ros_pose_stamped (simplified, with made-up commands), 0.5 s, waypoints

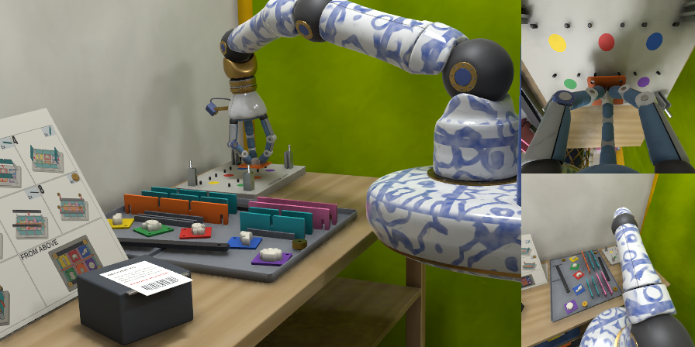R 620 -277 865, -10 -3 -99, -49 -87 8, 15, tips 0 -14 145, 10 4 146, -18 10 146. Base. Camera -257 1406 1286, 44 -87 -24, -89 -45 -4
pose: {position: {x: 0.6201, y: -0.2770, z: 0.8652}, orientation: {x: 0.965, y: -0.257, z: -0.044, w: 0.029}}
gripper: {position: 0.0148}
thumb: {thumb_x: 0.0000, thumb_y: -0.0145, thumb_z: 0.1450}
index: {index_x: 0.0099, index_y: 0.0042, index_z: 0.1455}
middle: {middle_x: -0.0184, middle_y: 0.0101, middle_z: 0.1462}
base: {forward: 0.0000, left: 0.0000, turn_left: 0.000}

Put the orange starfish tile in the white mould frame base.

pose: {position: {x: 0.6169, y: -0.2763, z: 0.8662}, orientation: {x: 0.965, y: -0.257, z: -0.044, w: 0.029}}
gripper: {position: 0.0004}
thumb: {thumb_x: 0.0000, thumb_y: -0.0143, thumb_z: 0.1447}
index: {index_x: 0.0029, index_y: 0.0045, index_z: 0.1427}
middle: {middle_x: -0.0103, middle_y: 0.0070, middle_z: 0.1434}
base: {forward: 0.0000, left: -0.0002, turn_left: 0.000}
